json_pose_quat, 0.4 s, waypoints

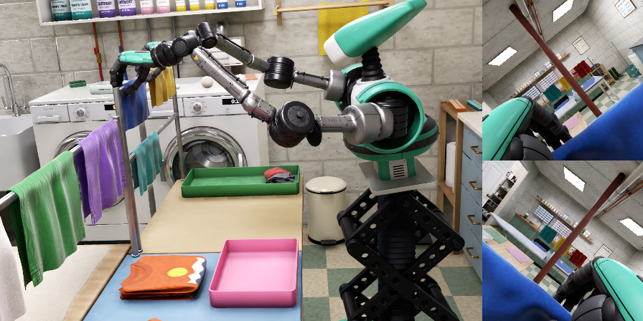R 730 43 457, 57 7 -82, 81 10 58, 16, tips 15 28 125, 21 61 127, 4 58 126, -13 55 123, -27 54 109. L 747 239 456, 56 -14 -82, -79 20 -57, 16, tips 15 -26 125, 21 -59 127, 4 -56 127, -13 -52 123, -28 -54 109. Base. Camera 359 1715 675, 6 -96 -29, -100 -4 -8
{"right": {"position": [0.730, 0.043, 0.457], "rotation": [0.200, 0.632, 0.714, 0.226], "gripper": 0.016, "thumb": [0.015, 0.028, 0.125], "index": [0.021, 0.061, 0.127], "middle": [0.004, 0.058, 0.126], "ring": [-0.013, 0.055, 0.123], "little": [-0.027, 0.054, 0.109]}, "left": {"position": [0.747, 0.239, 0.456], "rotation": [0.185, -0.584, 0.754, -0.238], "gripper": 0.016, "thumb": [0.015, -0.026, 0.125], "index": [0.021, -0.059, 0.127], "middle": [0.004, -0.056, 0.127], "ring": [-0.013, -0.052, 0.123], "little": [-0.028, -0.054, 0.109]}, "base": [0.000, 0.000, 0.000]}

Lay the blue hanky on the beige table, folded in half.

{"right": {"position": [0.726, 0.042, 0.461], "rotation": [0.200, 0.633, 0.713, 0.226], "gripper": 0.001, "thumb": [0.016, 0.046, 0.121], "index": [0.020, 0.049, 0.123], "middle": [0.004, 0.053, 0.124], "ring": [-0.013, 0.050, 0.122], "little": [-0.027, 0.052, 0.109]}, "left": {"position": [0.743, 0.240, 0.461], "rotation": [0.184, -0.584, 0.754, -0.238], "gripper": 0.000, "thumb": [0.016, -0.043, 0.121], "index": [0.020, -0.048, 0.123], "middle": [0.005, -0.050, 0.123], "ring": [-0.013, -0.047, 0.121], "little": [-0.028, -0.050, 0.109]}}
